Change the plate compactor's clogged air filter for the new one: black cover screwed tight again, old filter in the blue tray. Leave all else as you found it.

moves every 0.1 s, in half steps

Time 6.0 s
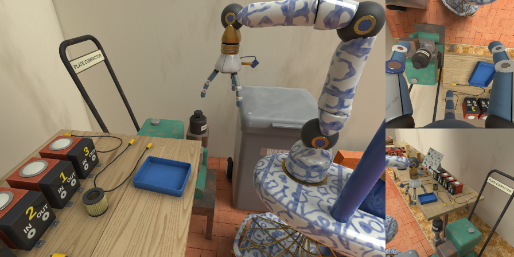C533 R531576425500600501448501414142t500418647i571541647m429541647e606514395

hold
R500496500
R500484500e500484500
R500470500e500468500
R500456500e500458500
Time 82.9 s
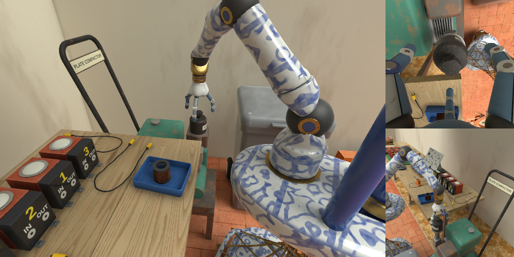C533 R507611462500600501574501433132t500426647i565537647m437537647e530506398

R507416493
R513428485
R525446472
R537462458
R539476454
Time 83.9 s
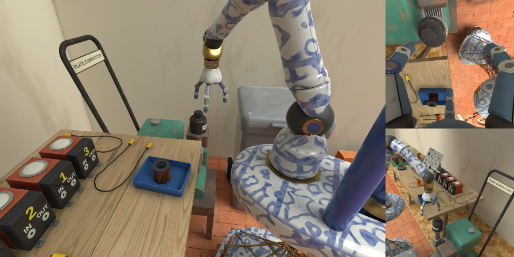C533 R519595449500600501574501433132t500425647i564537646m436537647e547491384

R500500500
hold
hold
hold
hold
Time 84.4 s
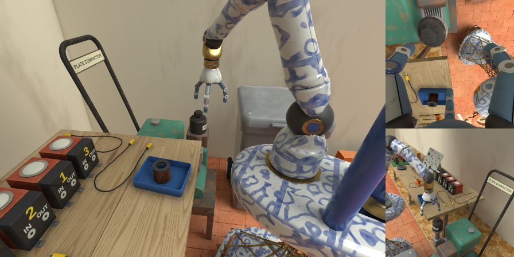C533 R519595449500600500574500433132t500425647i564537646m436537647e547492384

hold
hold
hold
hold
hold
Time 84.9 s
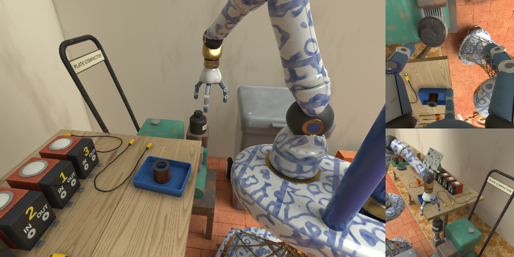C533 R519595449500600500574500433132t500425647i564537646m436537647e547492384

done
